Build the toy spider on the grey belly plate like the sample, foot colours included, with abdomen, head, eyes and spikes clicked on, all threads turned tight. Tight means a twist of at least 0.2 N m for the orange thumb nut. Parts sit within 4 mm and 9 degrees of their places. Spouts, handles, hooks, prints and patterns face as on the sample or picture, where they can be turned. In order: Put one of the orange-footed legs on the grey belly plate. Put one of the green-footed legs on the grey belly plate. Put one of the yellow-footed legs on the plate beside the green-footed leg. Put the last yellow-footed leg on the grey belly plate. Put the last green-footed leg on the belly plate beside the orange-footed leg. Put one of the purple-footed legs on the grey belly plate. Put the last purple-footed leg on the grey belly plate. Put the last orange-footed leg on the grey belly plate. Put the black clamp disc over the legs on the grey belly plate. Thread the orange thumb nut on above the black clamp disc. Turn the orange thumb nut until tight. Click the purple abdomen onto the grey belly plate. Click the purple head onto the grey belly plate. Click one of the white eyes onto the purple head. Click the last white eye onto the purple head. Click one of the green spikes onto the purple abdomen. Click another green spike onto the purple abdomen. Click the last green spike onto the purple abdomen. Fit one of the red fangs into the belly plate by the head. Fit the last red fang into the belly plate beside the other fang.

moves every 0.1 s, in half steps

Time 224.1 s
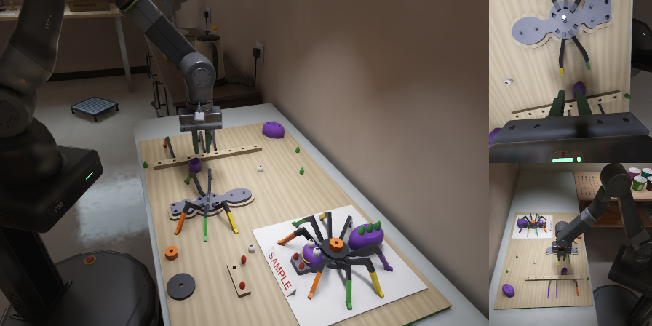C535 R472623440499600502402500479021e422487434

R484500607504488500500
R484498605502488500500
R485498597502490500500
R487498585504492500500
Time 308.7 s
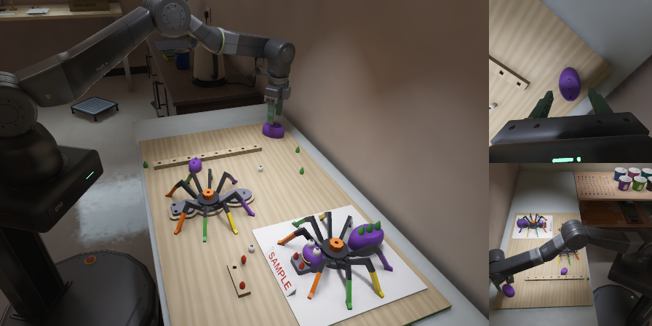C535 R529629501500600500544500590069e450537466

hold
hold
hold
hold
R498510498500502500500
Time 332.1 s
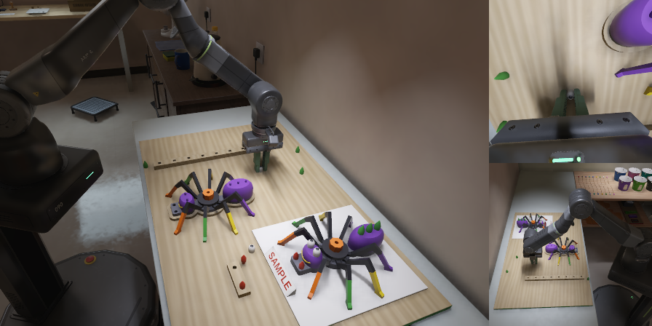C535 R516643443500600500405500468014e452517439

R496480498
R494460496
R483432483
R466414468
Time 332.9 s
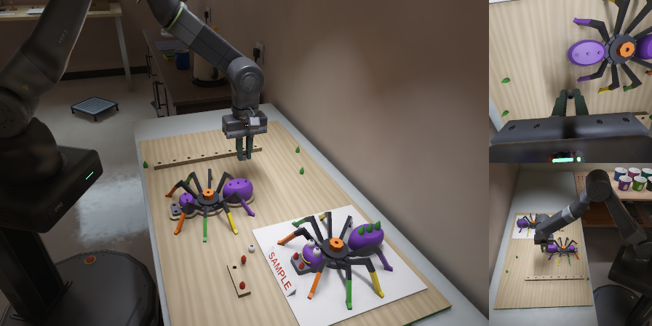C535 R500623428501600500406501467014e437496428

R422498422
R422498422
R420498424
R422500424
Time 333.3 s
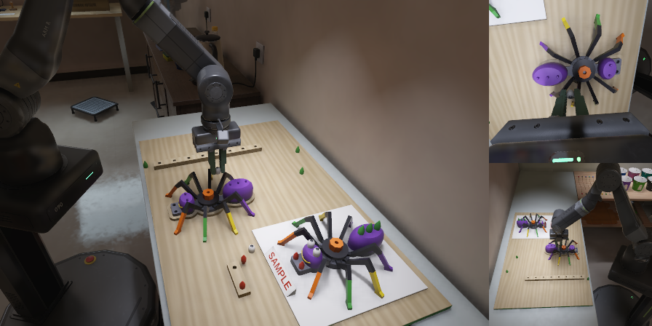C535 R483623411501600500406501467014e429489419

R426504426
R432512434
R449520453
R468524472
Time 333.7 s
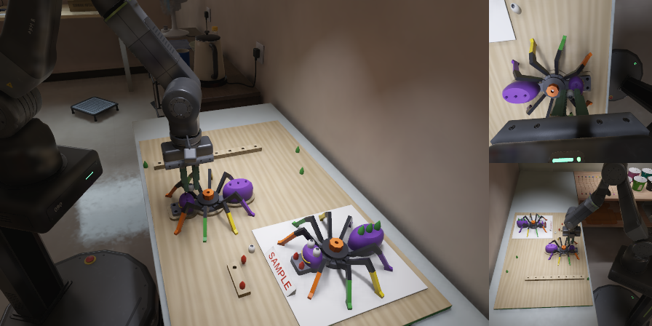C535 R469626397501600500406501467014e426486412

R485516487
R494506496
hold
hold
hold
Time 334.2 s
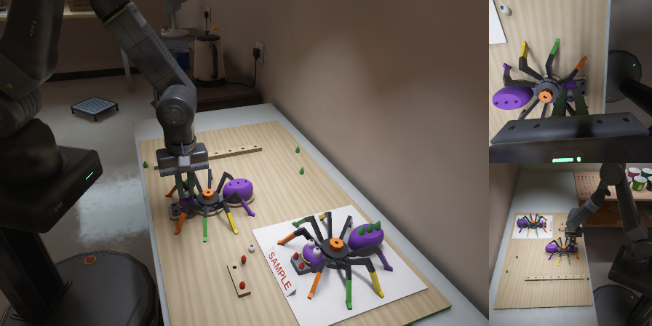C535 R467628395500600500406500467014e428487411

hold
hold
R500500502
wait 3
R498502498
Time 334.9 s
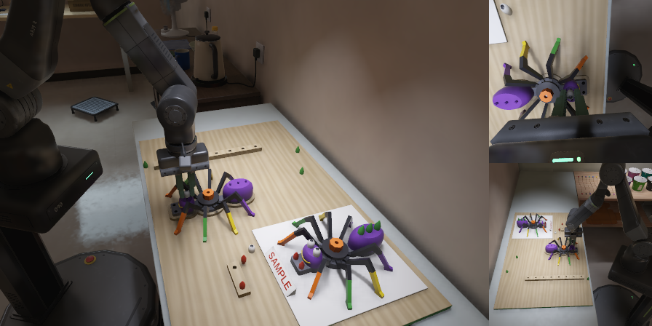C535 R467628396500600500406500467014e428487411

R498506498
R498508500
R498508500
R498508500
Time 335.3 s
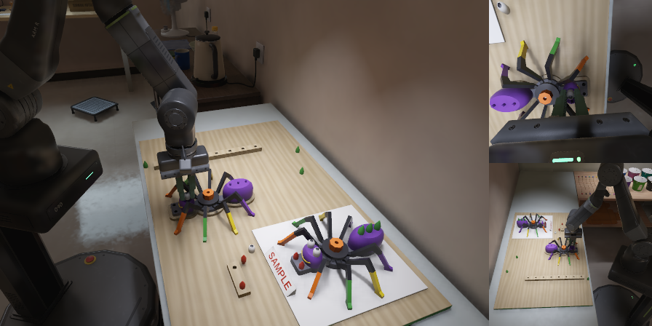C535 R467631396500600500406500467014e429488411

R498508500
hold
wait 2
R498500500
R498502500500500500510
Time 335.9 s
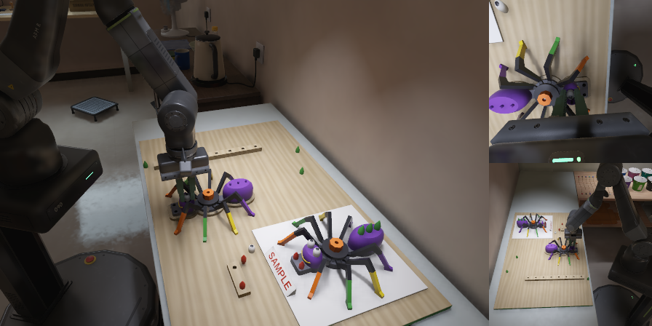C535 R467632396500600500406500467014e430489411

R498502500500500500508
hold
hold
R498496500
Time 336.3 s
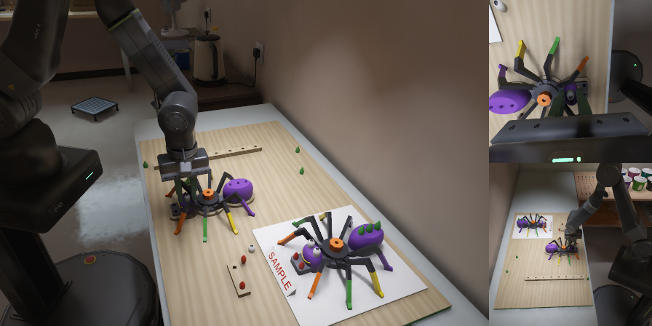C535 R467632396500600500406500467022e431489411

R498490500
R498482500
R498478500
R498480500
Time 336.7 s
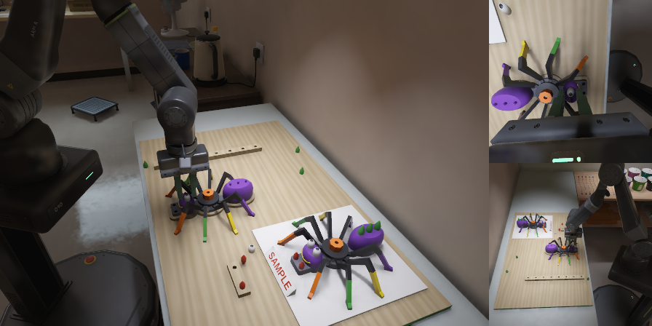C535 R467629396500600500406500467022e428487411

R498488500
hold
hold
R498498500500500500478
hold
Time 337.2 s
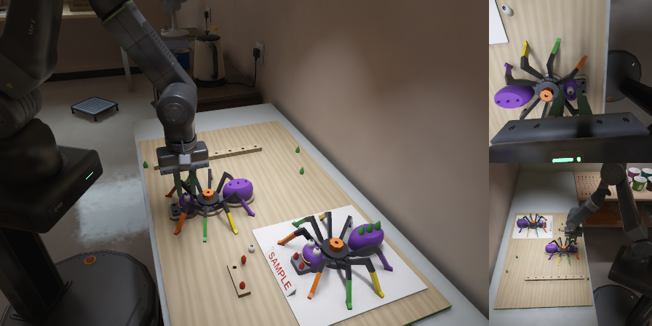C535 R467627396500600500406500467022e427486411

hold
hold
hold
hold
R498502498
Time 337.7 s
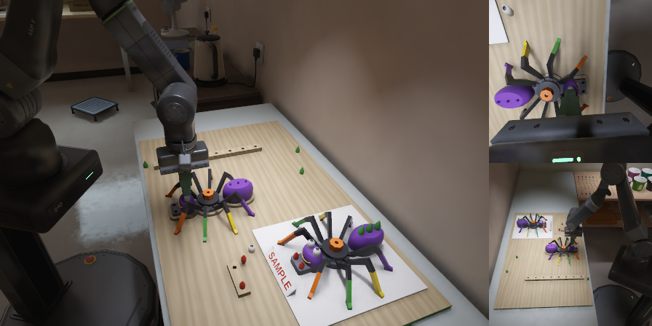C535 R467627396500600500406500467000e427486411

R498510498
R498516500
R500518500
R500522500
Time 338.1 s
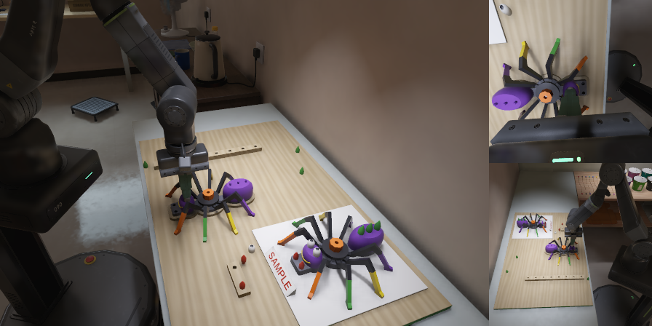C535 R467629395500600500406500467000e428487411

R500530500
R500532500
hold
hold
R498516502
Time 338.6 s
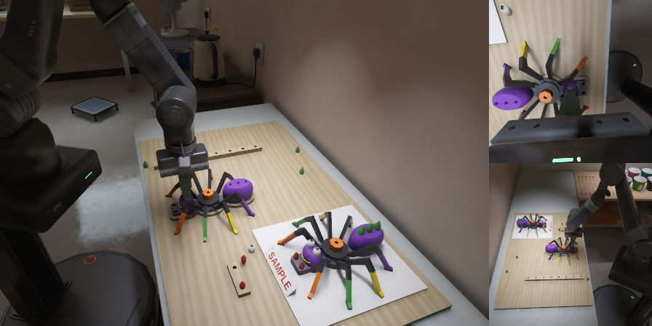C535 R467629395501600500406501467000e429488411

R500498500
R502480498
R508468494
R525476481
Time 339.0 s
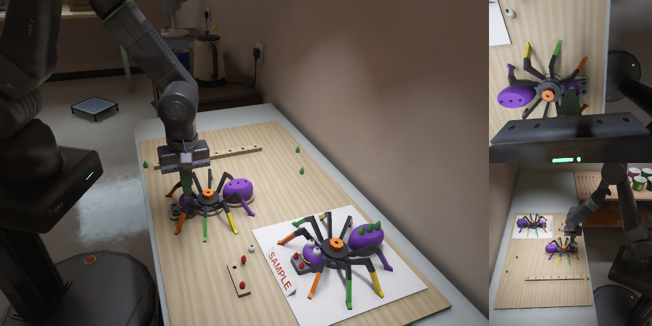C535 R468625395500600500406500467000e425486410

R546490465500500500528
R567498450
R581500439
R585500435
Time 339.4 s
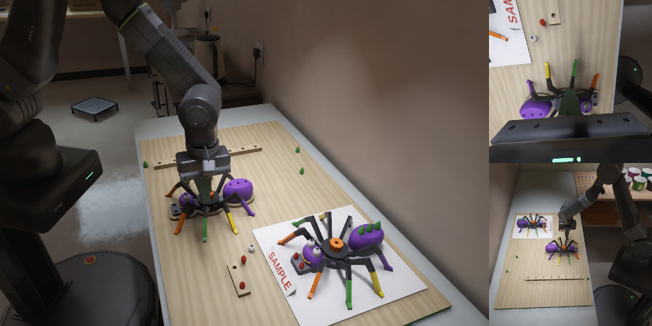C535 R482624385500600500406500467006e432490405

R585500435
R585502437
R579508440
R563530452
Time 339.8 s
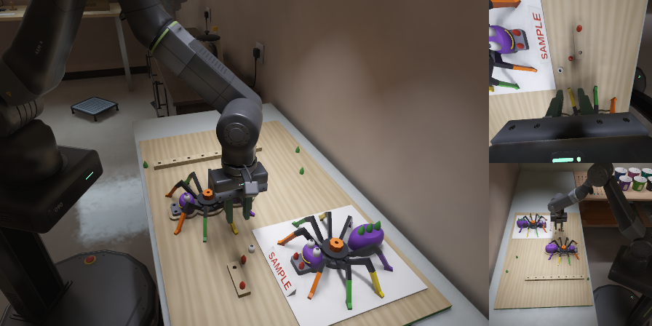C535 R501625370499600500406500467028e442500397

R544550467500502498500
R521548483
R506536494
R500518500
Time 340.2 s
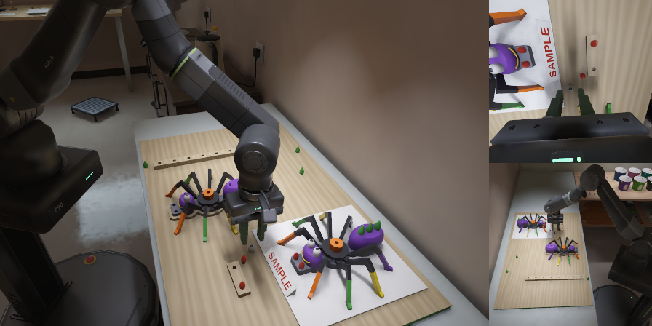C535 R507635366500600500405500467028e450509393

hold
hold
hold
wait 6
R498512502
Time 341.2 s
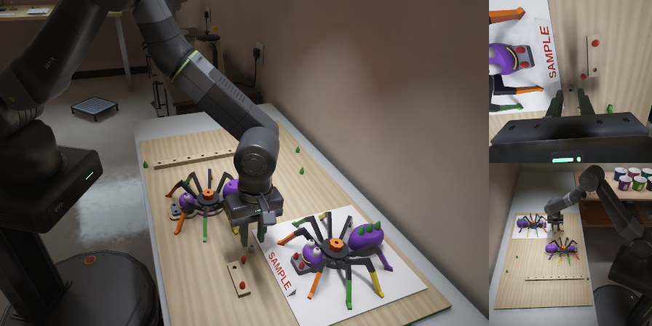C535 R507636366500600500405500467028e450509393

R498528502
R500534500
R500530500
R498518500
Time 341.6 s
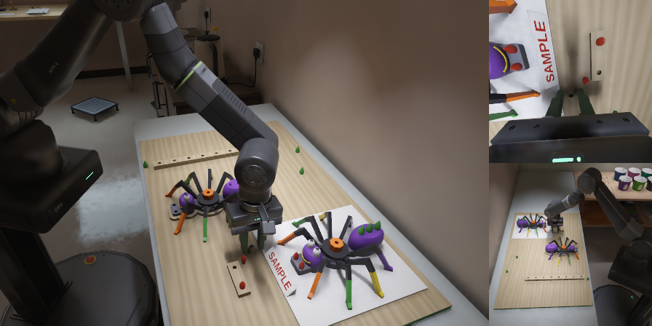C535 R508643366500600500405500467028e453514393

hold
R498504500500500500472
hold
hold
hold
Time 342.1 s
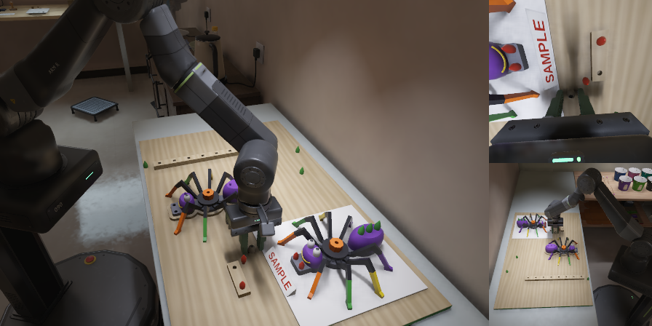C535 R508643366501600500405501467028e453514393

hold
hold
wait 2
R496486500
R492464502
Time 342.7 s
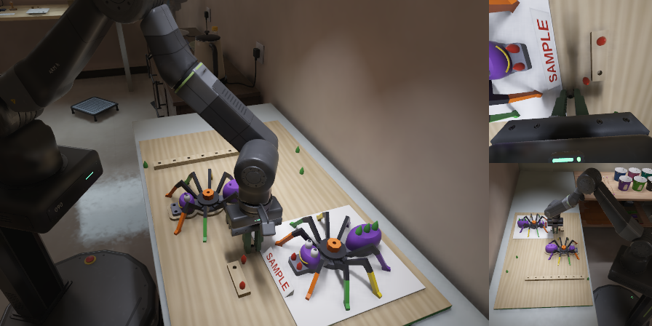C535 R508642366500600500405500467014e453513393

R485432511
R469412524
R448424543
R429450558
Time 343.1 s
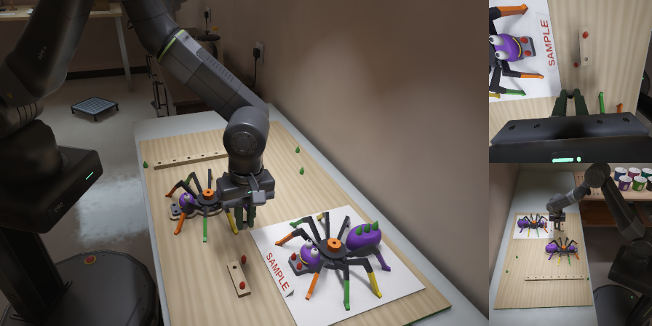C535 R501626371501600500405501468013e442500397

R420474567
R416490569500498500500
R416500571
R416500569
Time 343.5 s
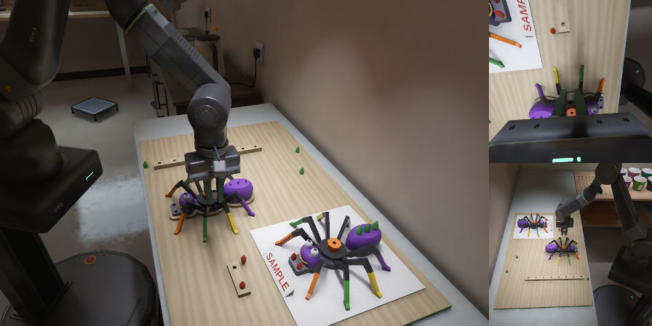C535 R483623386501600500406501467014e431490406

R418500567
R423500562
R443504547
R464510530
